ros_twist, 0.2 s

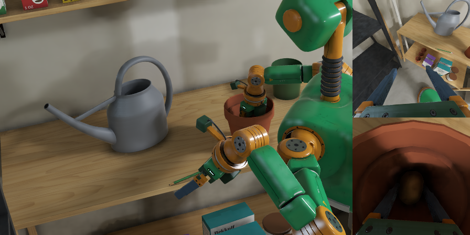R 392 -337 44, 14 -7 -99, -41 -91 1, 64. L 267 270 328, 67 -15 -73, -15 -99 6, 80. Camera -239 1122 1110, 45 -72 -53, -87 -48 -9

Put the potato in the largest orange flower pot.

right_twist: {linear: {x: 0.001, y: -0.001, z: -0.005}, angular: {x: -0.01, y: -0.01, z: 0.00}}
right_gripper: {position: 0.074}
left_twist: {linear: {x: 0.000, y: 0.000, z: 0.000}, angular: {x: 0.00, y: 0.00, z: 0.00}}
left_gripper: {position: 0.080}
